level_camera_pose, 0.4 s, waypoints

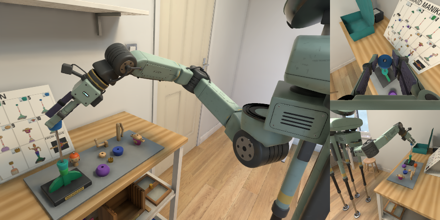R -297 238 480, -73 65 -23, -30 0 95, 36. Base. Camera 498, 2 39 92, 100 -5 0
R426560370427565477470500595036 B500500500

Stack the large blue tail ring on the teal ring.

R426576370427564477470500595029
